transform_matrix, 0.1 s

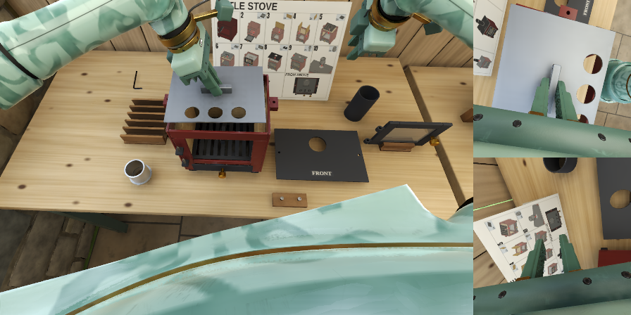R 493 -403 291, 40 -14 -91, -85 31 -42, 23. L 467 -62 281, -10 -37 -92, -97 26 0, 12. Base. Head -14 64. Camera 108 -16 654, 43 -11 -90, -25 -97 0
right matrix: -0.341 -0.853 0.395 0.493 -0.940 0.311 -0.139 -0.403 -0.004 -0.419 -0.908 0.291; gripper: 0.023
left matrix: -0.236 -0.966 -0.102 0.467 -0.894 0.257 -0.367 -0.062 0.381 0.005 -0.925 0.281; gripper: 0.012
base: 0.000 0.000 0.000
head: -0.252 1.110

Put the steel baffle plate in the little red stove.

right matrix: -0.340 -0.853 0.396 0.492 -0.940 0.311 -0.139 -0.403 -0.005 -0.420 -0.908 0.292
left matrix: -0.264 -0.959 -0.107 0.466 -0.888 0.285 -0.362 -0.065 0.377 -0.001 -0.926 0.283; gripper: 0.000
